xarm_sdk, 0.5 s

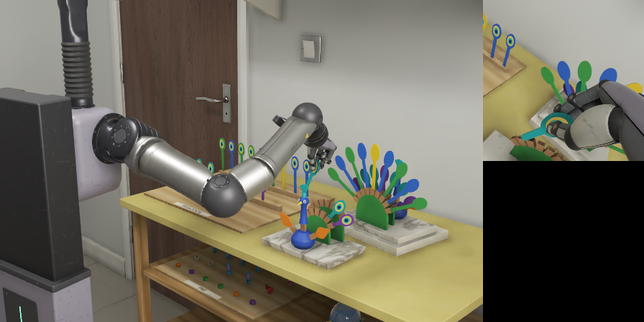R 435 -423 205, 14 30 -94, 98 -19 8, 0, tips 14 36 104, 20 45 105, 5 43 105, -8 36 46. Base. Camera -918 -1206 660, 77 58 -27, 60 -80 -1
arm.set_servo_cartesian([435.4, -423.3, 204.7, 175.1, -18.8, 80.8])
arm.set_gripper_position(0)
arm.move_thumb(14.0, 35.6, 103.5)
arm.move_index(20.0, 45.5, 105.2)
arm.move_middle(5.2, 42.8, 105.0)
arm.move_ring(-8.2, 36.1, 46.5)
base.move(0.0, 0.0, 0.0)

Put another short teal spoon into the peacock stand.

arm.set_servo_cartesian([406.0, -492.3, 171.2, 174.5, -21.0, 81.0])
arm.set_gripper_position(4)
arm.move_thumb(15.4, 68.7, 81.6)
arm.move_index(15.0, 25.2, 94.1)
arm.move_middle(3.1, 25.0, 92.5)
arm.move_ring(-8.2, 35.6, 46.8)
base.move(-0.1, 0.0, 0.0)
